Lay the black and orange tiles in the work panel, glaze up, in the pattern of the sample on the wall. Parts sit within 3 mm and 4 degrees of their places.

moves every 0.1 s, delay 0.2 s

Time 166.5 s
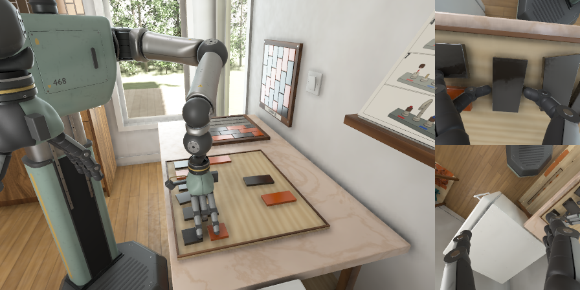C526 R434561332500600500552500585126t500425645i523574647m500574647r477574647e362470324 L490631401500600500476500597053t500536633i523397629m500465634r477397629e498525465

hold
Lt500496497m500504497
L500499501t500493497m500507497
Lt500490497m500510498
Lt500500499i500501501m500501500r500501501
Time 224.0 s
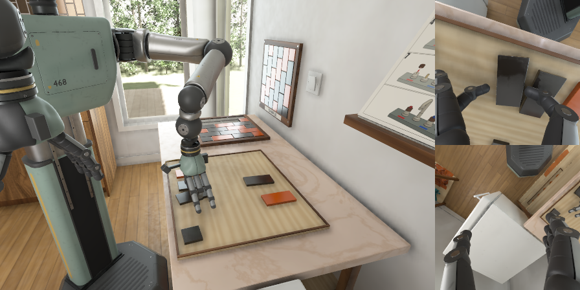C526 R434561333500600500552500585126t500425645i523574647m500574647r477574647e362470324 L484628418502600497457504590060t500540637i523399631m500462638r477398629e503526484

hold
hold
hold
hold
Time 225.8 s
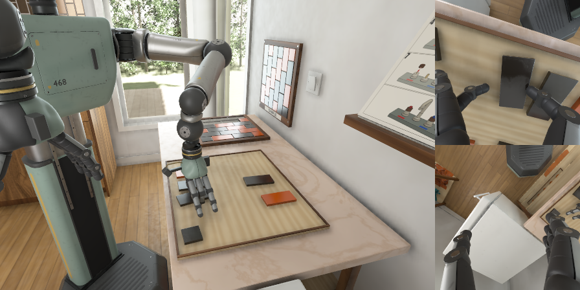C526 R434561333500600500552500585126t500425645i523574647m500574647r477574647e362470324 L485629416502600496457504590062t500541638i523399631m500462639r477398629e503527481

L500498501t500496499i500499499m500506499r500501501
L498497503500500501500t500494499i500501500m500507500r500504503
L496497508502500502500t500494498i500501501m500505500r500506505
L495498510t500495498i500501501m500504499r500506505
L496499508502500501500i500501501m500504498r500505504
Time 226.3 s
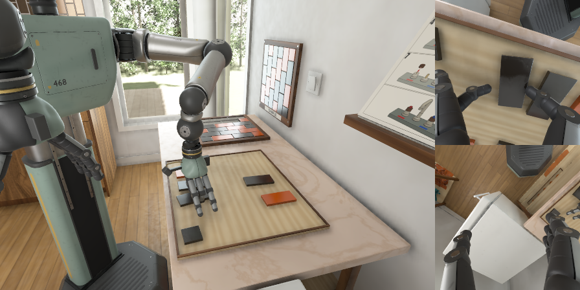C526 R434561332500600500552500585126t500425645i523574647m500574647r477574647e362470324 L485628416501600497457504590052t500537637i523401633m500467638r477400631e503526482

L497500505t500502497i500495496m500496497r500495496
Lt500500499i500496497m500500499r500495496
L499499502t500503499i500496496m500495499r500494495
Lt500502499
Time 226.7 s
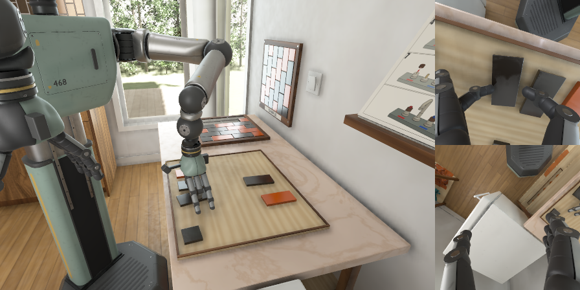C526 R434561333500600500552500585126t500425645i523574647m500574647r477574647e362470324 L483628419500600499457501590047t500534634i523401632m500469635r477402633e503526482

L500499501
L500502500500501500500
L500506499501501500500
L500507499501501500500
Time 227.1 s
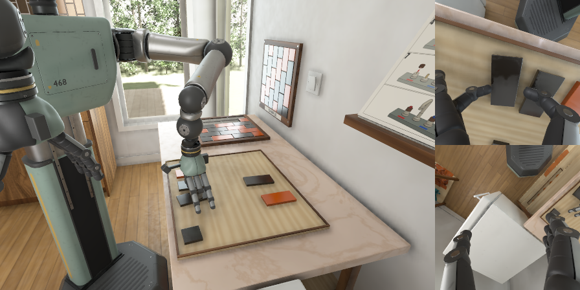C526 R434561333500600500552500585126t500425645i523574647m500574647r477574647e362470324 L483628419500600499457501590052t500536632i523398629m500466635r477398629e503526482

L500506499501501500500
L499504500
L499502500500501500500
L500502501
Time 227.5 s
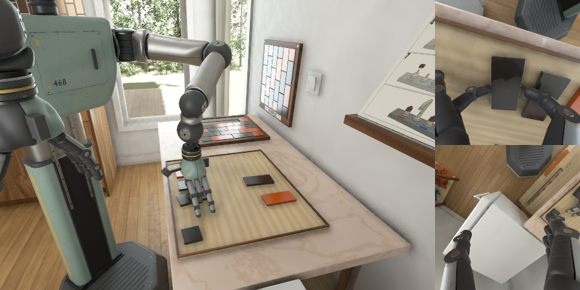C526 R434561333500600500552500585126t500425645i523574647m500574647r477574647e362470324 L483631418500600501459499591053t500536632i523398629m500465635r477398629e502528480

hold
hold
Lt500498498m500501498
Lt500495497m500505496
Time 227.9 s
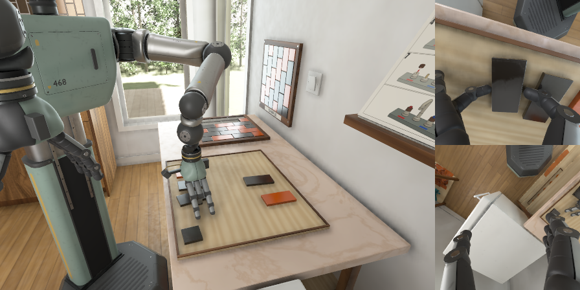C526 R434561333500600500552500585126t500425645i523574647m500574647r477574647e362470324 L483631418500600501460499591053t500536632i523398629m500465635r477398629e502528480

Lt500491497m500508496
Lt500494500m500506499
Lt500500501i500501501m500503500r500501501
Lt500497500i500504504m500510498r500506505
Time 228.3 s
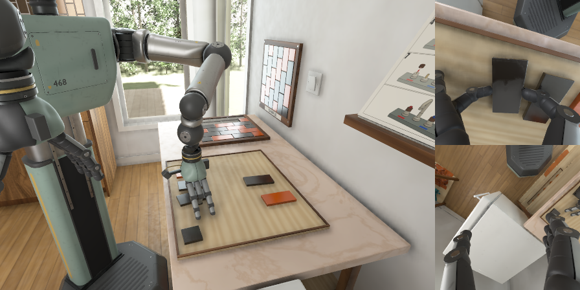C526 R434561333500600500552500585126t500425645i523574647m500574647r477574647e362470324 L484632418500600501460499591045t500531630i523398629m500469632r477398629e502528480

L499499501t500493498i500506505m500517494
Lt500494499i500506505m500512496r500506505
Lt500496498i500506505m500506497r500506505
Lt500499499i500506505m500502499r500507505
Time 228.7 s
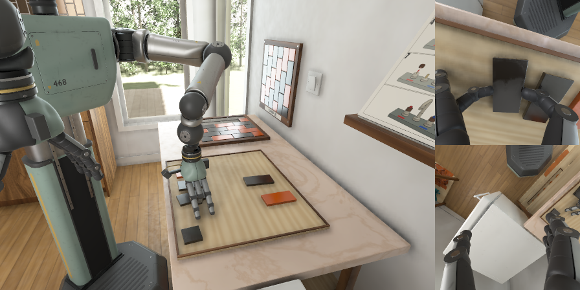C526 R434561333500600500552500585126t500425645i523574647m500574647r477574647e362470324 L484631418500600501460499591043t500532630i523403634m500471632r477403634e502528480

Li500504503r500503502
Li500499499r500500499
L499499501t500494498m500507497r500501500
L499494501i500496497
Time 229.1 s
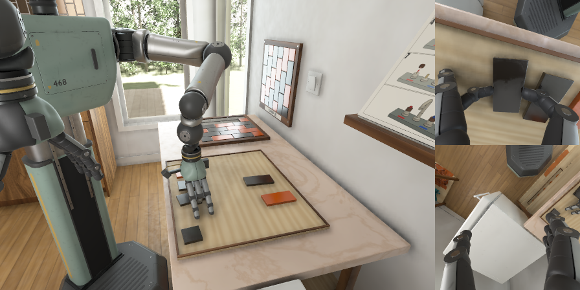C526 R434561333500600500552500585126t500425645i523574647m500574647r477574647e362470324 L483631418500600501460499591044t500532630i523407637m500470632r477407637e502528480

L500486502
L501477504e502482503
Re502502500 L501473508t500494498m500507498e502471504
L503475520i500501500m500508497r500502501e503473517
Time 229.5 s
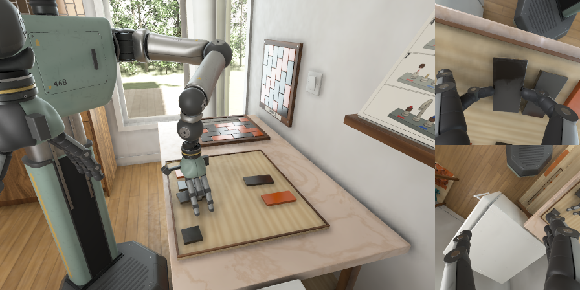C526 R434561333500600500552500585126t500425645i523574647m500574647r477574647e362471325 L484626419500600501460499591042t500531630i523404635m500471631r477407637e503524481

L507481534500501500500t500493497m500509497r500503502e504481533
L510490545500502500500i500502501m500511496r500503502
L512496552
L512500555500501500500t500492497i500498499m500512496r500503502
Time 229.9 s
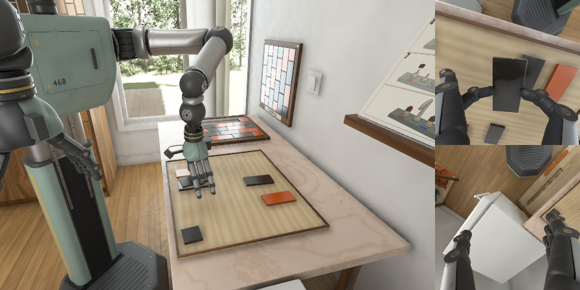C526 R434561332500600500552500585126t500425645i523574647m500574647r477574647e362470324 L486618431500600500461500592042t500531630i523408638m500471631r477410638e504516494

L511500553500502499500t500491496m500513495r500504503
L511499552500502499500t500490496i500498498m500514495r500504503
L511499553i500501500m500515494r500505503e485498554
L511499554500501500500t500489496i500502501m500516494r500505502
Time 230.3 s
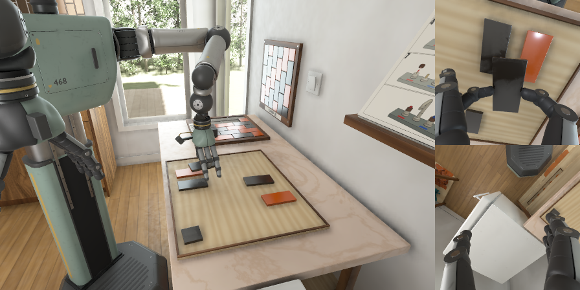C526 R435561333500600500552500585126t500425645i523574647m500574647r477574647e362470324 L491618454501600500463500593042t500531630i523408638m500471631r477413641e501516519

L511499553500502500500t500489495i500506504m500517493r500504502
L511500554500502500500i500507504r500504502
L511500553
L511499553500501500500i500505502r500503502
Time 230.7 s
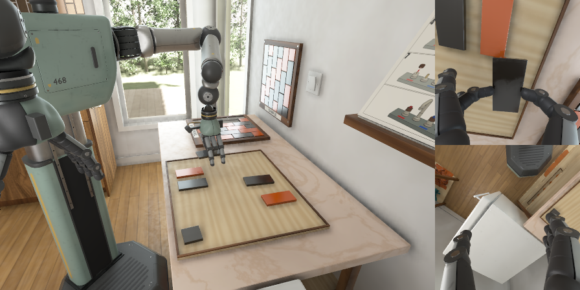C526 R435561333500600500552500585126t500425645i523574647m500574647r477574647e363470324 L496618477500600499465501594042t500531630i523413641m500471631r477418643e491517544

L512499553500502499500i500505502r500503501
L512499553i500505502
L511499552501501500500e464510531
L511499552501502500500
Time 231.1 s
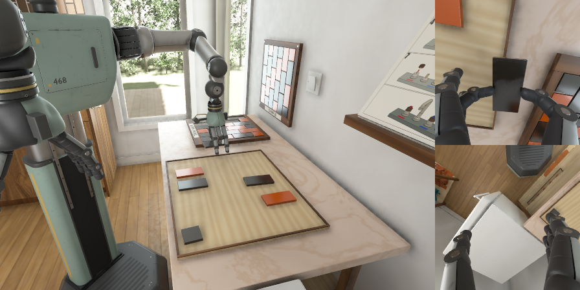C526 R435561333500600500552500585126t500425645i523574647m500574647r477574647e363470324 L502618500501600498467502594042t500531630i523419643m500471631r477422645e474520563

L511498553500502500500
L511498552
L511499553500501499500
L510500551500502499500
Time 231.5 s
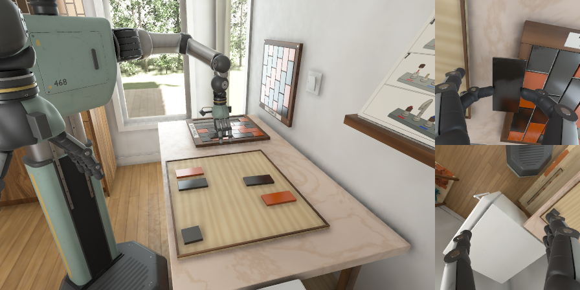C526 R435561333500600500552500585126t500425645i523574647m500574647r477574647e363471324 L507618523500600498469502595042t500531630i523421644m500471631r477422645e459523573

L511499553500502500500i500501501
L511499552500502500500e488494506
L511499551
L510499552501501499500
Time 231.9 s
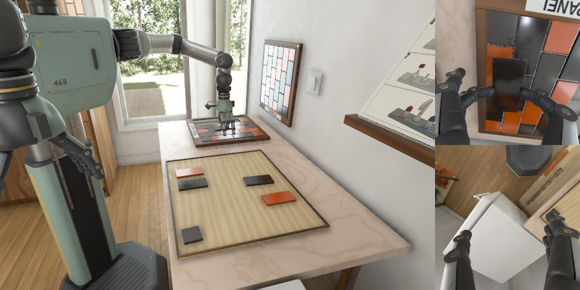C526 R435561333500600500552500585126t500425645i523574647m500574647r477574647e363471324 L512618545501600497472503596042t500531630i523421645m500471631r477422645e450523578

Re500500500 L510499551500502499500e499493501
L510500551500502500500
L510502551
L511503549500501499500
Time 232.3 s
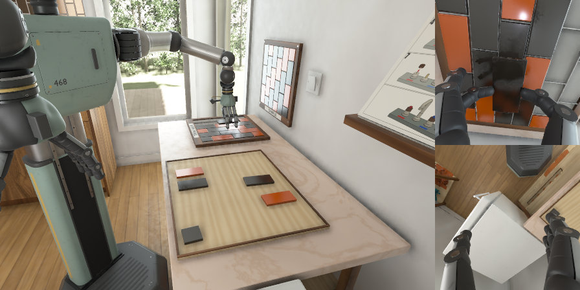C526 R435561333500600500552500585126t500425645i523574647m500574647r477574647e363471324 L517619569501600497474503597042t500531630i523422645m500471631r477422645e449520578

L510504545500502499500
L507505537
L505505528
L502503516
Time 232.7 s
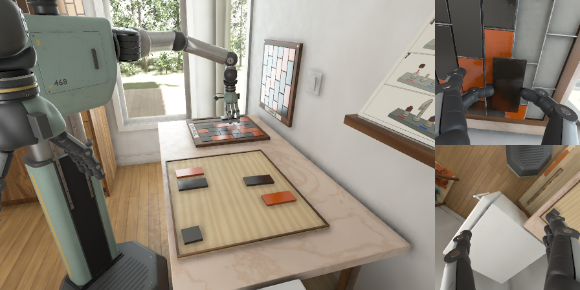C526 R435561333500600500552500585126t500425645i523574647m500574647r477574647e363471324 L521621588501600496476504597042t500531630i523422645m500471631r477422645e455520576

L501502508
hold
hold
hold
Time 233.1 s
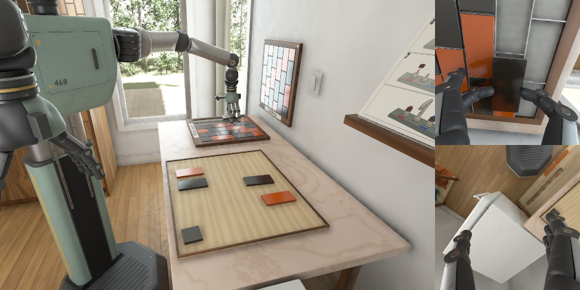C526 R435561333500600500552500585126t500425645i523574647m500574647r477574647e363471324 L523623593501600497476503597042t500531630i523422645m500471631r477422645e457521574

hold
hold
L498498498
L497498497
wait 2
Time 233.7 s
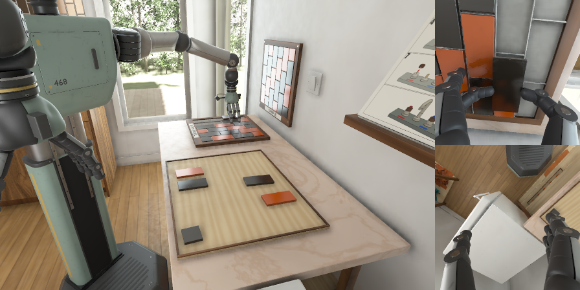C526 R435561333500600500552500585126t500425645i523574647m500574647r477574647e363471324 L522623593501600497476503597042t500531630i523422645m500471631r477422645e457521575

hold
Lt500488495i500491495m500517494r500493496
Lr500490495
Li500491495
Li500491494r500491495
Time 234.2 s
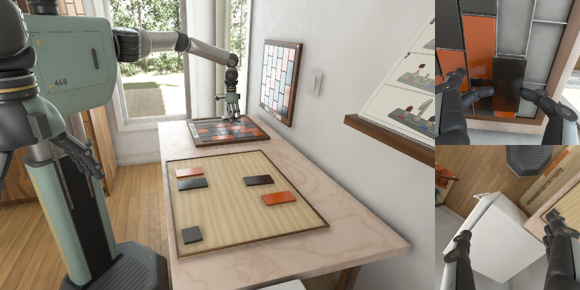C526 R435561333500600500552500585126t500425645i523574647m500574647r477574647e363471324 L522622593501600497476503597042t500530630i523416642m500471632r477418642e457520575

Li500491494m500518493r500491494
Li500491494r500491494
Li500491494r500491494
Li500492494r500492494
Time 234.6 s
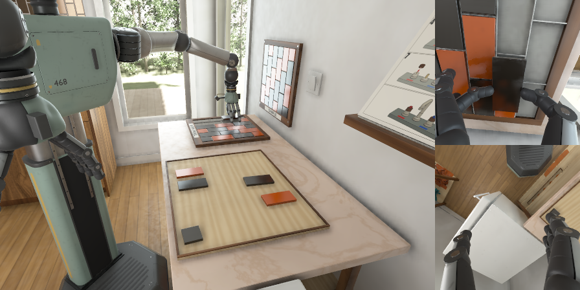C526 R435561333500600500552500585126t500425645i523574647m500574647r477574647e363471324 L522622593501600497476503597042t500530630i523406636m500470632r477407636e457520575

hold
hold
L499504500
L499510500499501500500
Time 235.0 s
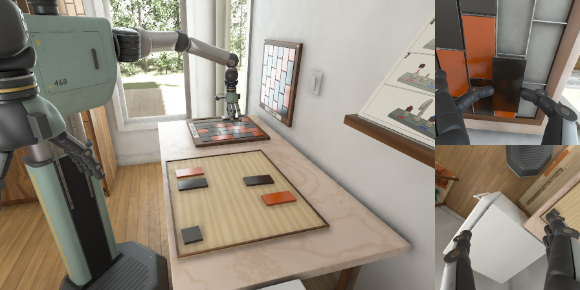C526 R435561333500600500552500585126t500425645i523574647m500574647r477574647e363471324 L522622593501600497476503597042t500530630i523399630m500470632r477400631e457520575

L499511500
L499509501
L499507500
L499505500500500500500
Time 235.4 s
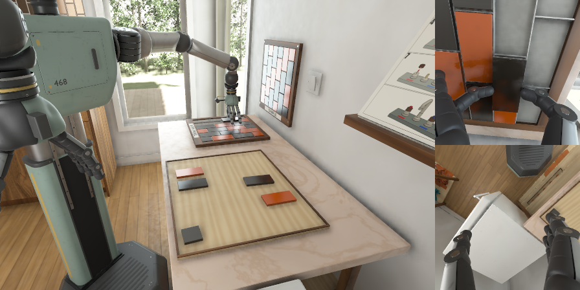C526 R435561333500600500552500585126t500425645i523574647m500574647r477574647e363471324 L522627593501600496477504597042t500530630i523399630m500470632r477399630e459521573

L498502500
L498501500
hold
hold
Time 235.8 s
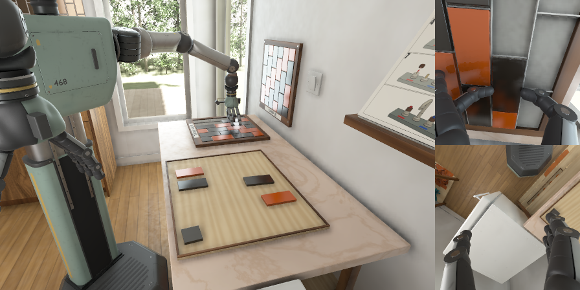C526 R435561333500600500552500585126t500425645i523574647m500574647r477574647e363471324 L522629593501600496477504597042t500530630i523399630m500470632r477399630e460522573

Li500498498m500515495r500497498
hold
Lt500491496i500499499m500511496r500499499
L499500499t500497499i500501501m500504499r500502501
Lt500501500m500500501r500502502
Lm500499500r500501501
Lt500502500
Lt500502500m500498500
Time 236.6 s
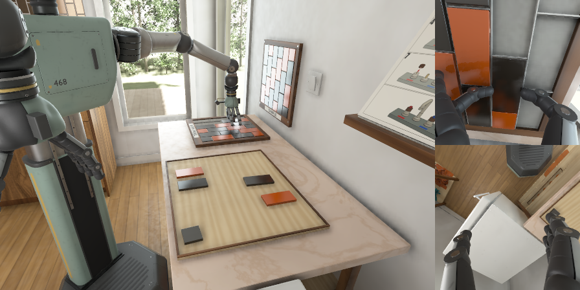C526 R435561333500600500552500585126t500425645i523574647m500574647r477574647e363471324 L522629593501600496477504597042t500530630i523398629m500470632r477398629e460522573

Lt500503500m500496500
Lt500504500m500496501
Lm500495501
L499499500
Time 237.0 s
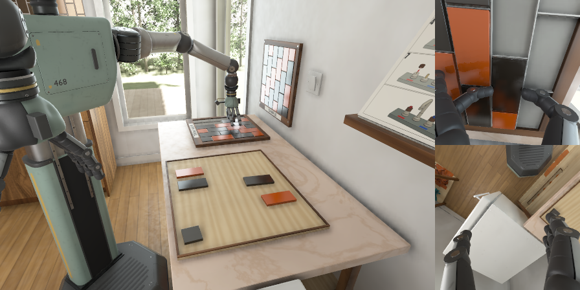C526 R435561333500600500552500585126t500425645i523574647m500574647r477574647e363471324 L522629593501600496477504597046t500532629i523398630m500469631r477399630e460522573

L499498500t500502501
L499493499t500501501
L499487498t500499500m500497501
L500480492m500501500
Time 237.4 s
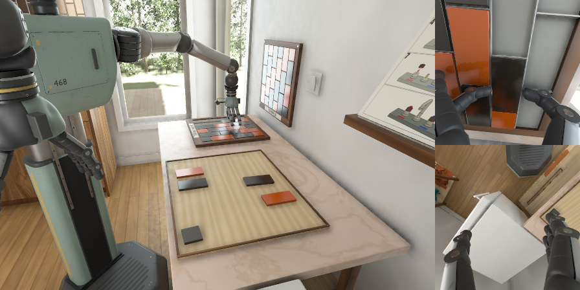C526 R435561333500600500552500585126t500425645i523574647m500574647r477574647e363471324 L522628593501600496477504597051t500535630i523398630m500466632r477399630e460522573

L502478484i500499500m500503499r500499499
L504483471
L506490458
L508496450
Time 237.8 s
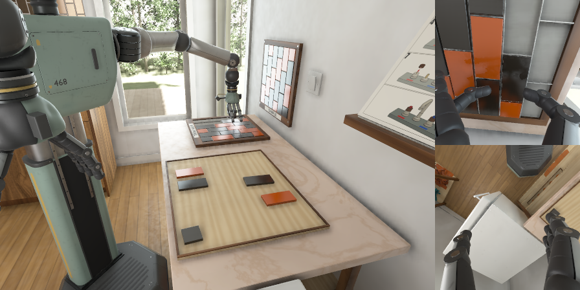C526 R434561333500600500552500585126t500425645i523574647m500574647r477574647e363471324 L523621586501600496477504597049t500534630i523397629m500467631r477398630e457520575

L508498447i500499498
L508499447
L507499448501500500500i500497497
L507499447
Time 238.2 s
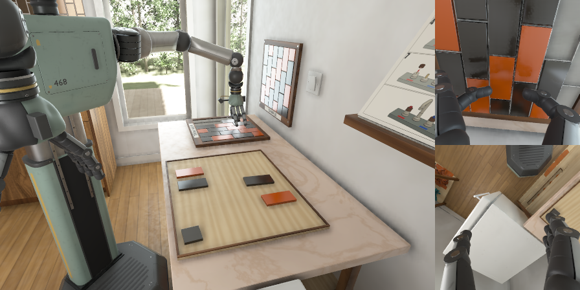C526 R435561333500600500552500585126t500425645i523574647m500574647r477574647e363471324 L528620564501600496477504597048t500533629i523400632m500468631r477398629e460520573

L507498448i500496496
L508498447
L508499448i500496496
L508499447500500501500i500496496
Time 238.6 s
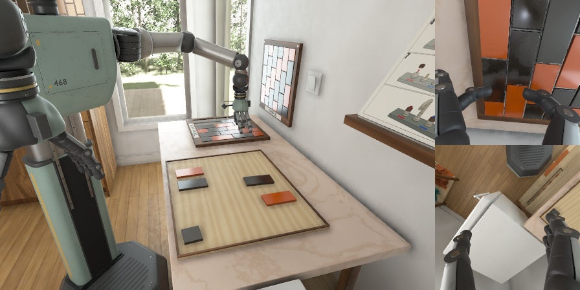C526 R435561333500600500552500585126t500425645i523574647m500574647r477574647e363471324 L532620542501600497477503597048t500534629i523400632m500468631r477398629e468522568

L507499449i500496496e528501477
L508499446e528499474
L508498448
L507498448
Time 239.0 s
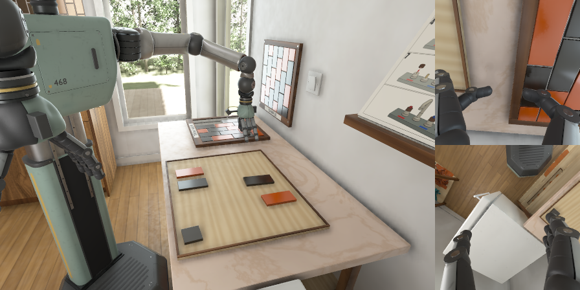C526 R435561333500600500552500585126t500425645i523574647m500574647r477574647e363470324 L536620519500600497477502597048t500534629i523400632m500468631r477398629e479523558

L507498448
L507499447501500500500
L508499447
L508499448e524500458
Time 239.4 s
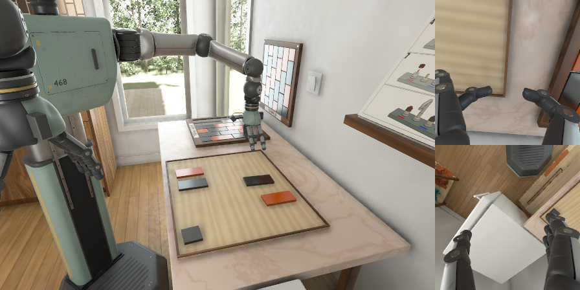C526 R435561333500600500552500585126t500425645i523574647m500574647r477574647e362471324 L539620496500600498477502597048t500534629i523400632m500468631r477398629e490524544

L508499447e522494455
L508498447e518495454
L507498447e517496451
L507500449e514496449
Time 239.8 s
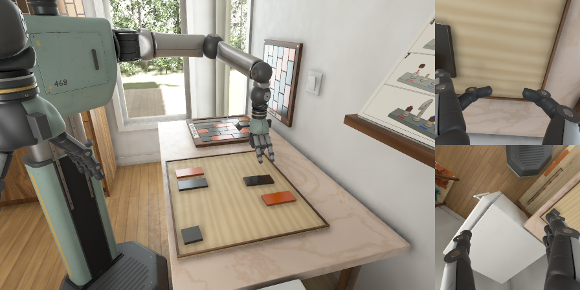C526 R435561333500600500552500585126t500425645i523574647m500574647r477574647e362470324 L544620473500600498477501597048t500534629i523400632m500468631r477398629e499523526

L509499448500499500500e512497444
L508501448
L507503449
L507507449
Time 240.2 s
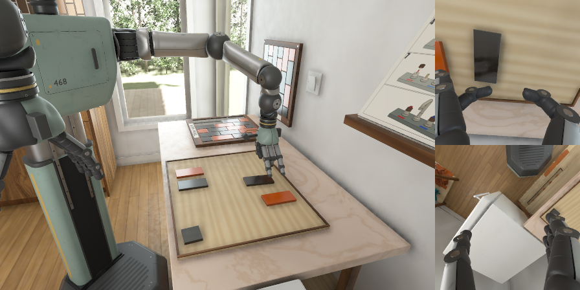C526 R435561333500600500552500585126t500425645i523574647m500574647r477574647e362470324 L548621450499600499476501597048t500534629i523400632m500468631r477398629e504522503

L507509448
L506511451501500500500
L505510458e479515426
L504508468e476514437
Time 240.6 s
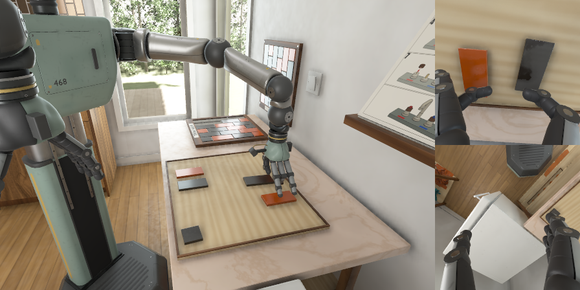C526 R435561333500600500552500585126t500425645i523574647m500574647r477574647e362470324 L551625428499600500476500597048t500534629i523400632m500468631r477398629e501527475

L504504478e475516449
L502500489e482513468
L499499496e489509483
hold
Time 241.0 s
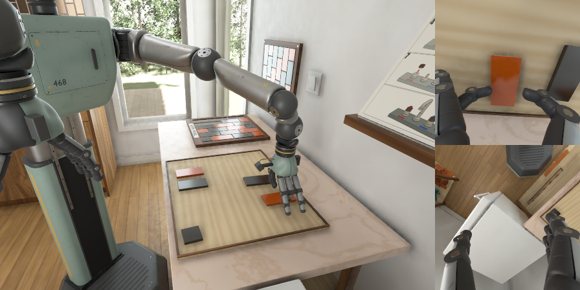C526 R434561332500600500552500585126t500425645i523574647m500574647r477574647e362471324 L553627417499600500476500597048t500534629i523400632m500468631r477398629e492532454

hold
L498499503
hold
Lt500502503m500498503
L498499500498500499500t500506507m500494507
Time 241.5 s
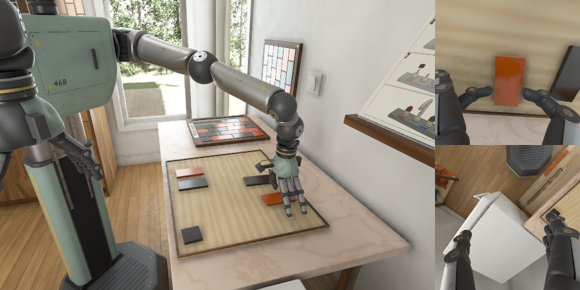C526 R434561333500600500552500585126t500425645i523574647m500574647r477574647e362471324 L554627416499600500476500597048t500534629i523400632m500468631r477398629e491533453

L499499499497500499500t500505507m500494508
L499499499497500499500m500496505
L498499498497500499500
L498499499498500499500
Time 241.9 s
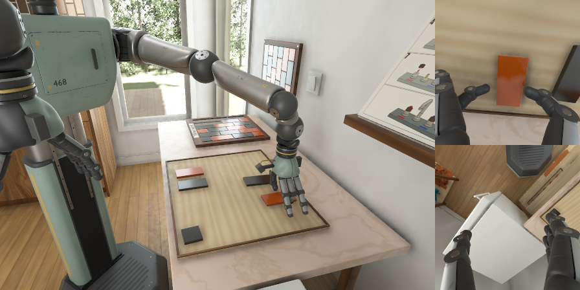C526 R434561333500600500552500585126t500425645i523574647m500574647r477574647e362471324 L554627415500600497476503597059t500539636i523400632m500462639r477398629e492533455

hold
L497500502
L497500502t500501500
hold
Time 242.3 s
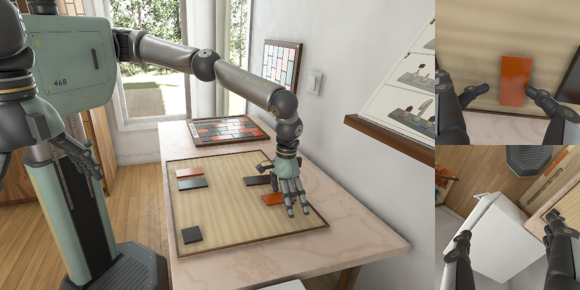C526 R434561333500600500552500585126t500425645i523574647m500574647r477574647e362471324 L554627414501600495476505597060t500539637i523400632m500461639r477398629e493532457

hold
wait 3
L497499504
L496498505
L497498505
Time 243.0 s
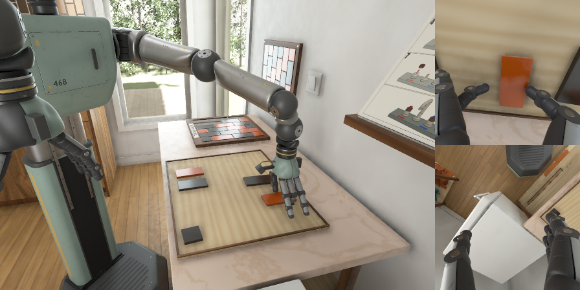C526 R434561333500600500552500585126t500425645i523574647m500574647r477574647e362471324 L554628414501600495476505597061t500540638i523400632m500461639r477398629e493532457

hold
hold
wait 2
L497500502
L497501502
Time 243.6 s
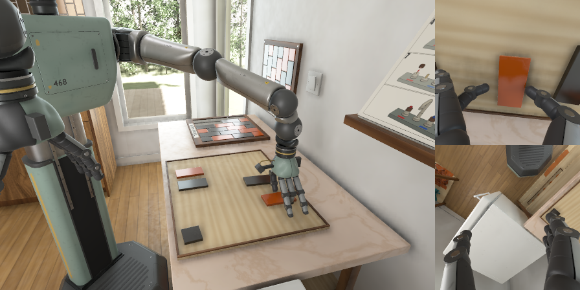C526 R434561333500600500552500585126t500425645i523574647m500574647r477574647e362471324 L554628415501600495476505597061t500540638i523400632m500461639r477398629e494532459

L498502502
L498501501
L498501499
L498501498
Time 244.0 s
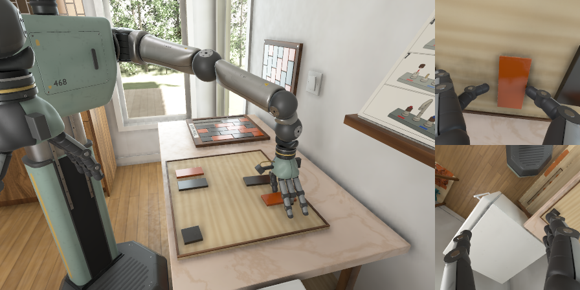C526 R434561333500600500552500585126t500425645i523574647m500574647r477574647e362471324 L554629415501600495476505597061t500540638i523400632m500461639r477398629e494533458

L498502497
L499501497
L499500496t500499500
L499500496
